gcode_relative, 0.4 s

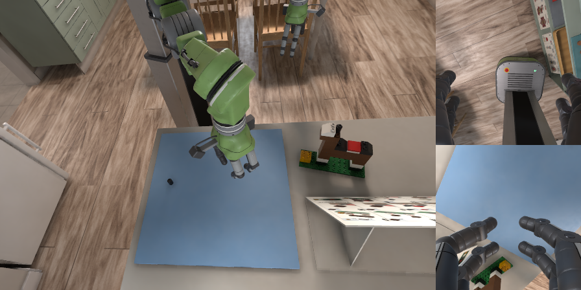R 391 -504 1071, 0 0 -100, -84 54 0, 27, tips 18 -21 147, 18 21 147, -18 21 146, -18 -21 147. L 370 117 987, 0 0 -100, 0 -100 0, 126, tips 18 74 147, 18 -74 147, -18 -74 147, -18 74 147. Base. Camera 526 -744 1565, -33 46 -83, 90 42 -13

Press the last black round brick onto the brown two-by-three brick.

T1 G91 G1 X-78.5 Y-37.6 Z-17.9 A0.2 B-0.1 C16.5 S26.6
